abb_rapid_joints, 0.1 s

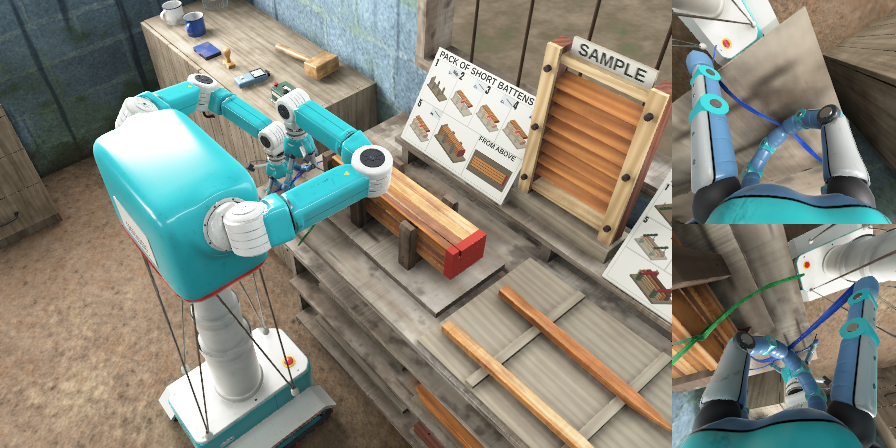R joints 88 28 -64 109 93 -98 -17, 347 -24 1010, 0 0 -100, -42 91 0, 0, tips 0 -4 111, 87 0 116, 0 7 111, -79 0 120. L joints 61 44 -77 111 67 -81 3, 378 159 798, 1 0 -100, -25 97 0, 0, tips 0 7 109, 88 0 115, 0 -5 108, -94 0 110. Torso joints 444. Base. Camera -325 -1128 2093, 40 58 -71, 78 -62 -6
T_ROB_R: MoveAbsJ [87.7,28.3,-63.9,109.0,92.7,-98.1,-16.8], vmax, fine, tool0;
T_ROB_R: g_MoveTo 0.0;
T_ROB_R: Set_thumb [0.0,-4.4,110.8];
T_ROB_R: Set_index [86.6,0.0,116.5];
T_ROB_R: Set_middle [0.0,6.6,110.7];
T_ROB_R: Set_ring [-78.7,0.0,119.9];
T_ROB_L: MoveAbsJ [60.5,44.3,-76.5,111.0,66.8,-80.9,3.5], vmax, fine, tool0;
T_ROB_L: g_MoveTo 0.0;
T_ROB_L: Set_thumb [0.0,7.3,108.6];
T_ROB_L: Set_index [87.9,0.0,115.4];
T_ROB_L: Set_middle [0.0,-5.2,107.9];
T_ROB_L: Set_ring [-94.1,0.0,110.5];
Set_torso [443.7];
Set_base [0.0,0.0,0.0];

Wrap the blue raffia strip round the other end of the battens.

T_ROB_R: g_MoveTo 0.5;
T_ROB_R: Set_thumb [0.0,-1.3,108.6];
T_ROB_R: Set_index [86.5,0.0,116.5];
T_ROB_R: Set_middle [0.0,1.9,107.6];
T_ROB_R: Set_ring [-78.8,0.0,119.9];
T_ROB_L: MoveAbsJ [62.0,45.1,-75.2,112.4,69.1,-82.4,3.9], vmax, fine, tool0;
T_ROB_L: Set_thumb [0.0,6.1,109.0];
T_ROB_L: Set_index [86.2,0.0,116.4];
T_ROB_L: Set_middle [0.0,-4.2,107.9];
T_ROB_L: Set_ring [-88.7,0.0,114.8];
